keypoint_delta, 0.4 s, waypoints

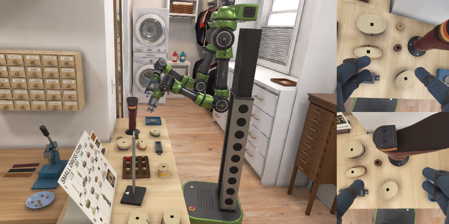R -130 466 1689, -41 90 -14, -13 9 99, 89, tips 0 -54 146, 12 52 146, -12 53 147. L -100 503 1508, -45 89 11, -14 -19 97, 67, tips 0 43 145, 12 -42 147, -12 -42 147. Base. Camera 770, 2 33 94, 100 -5 0

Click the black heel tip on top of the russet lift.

R572470525493495493492496502t500500500i500500500m500500500 L500500500499500504501501495t500501500i500500500m500500500 B500500500
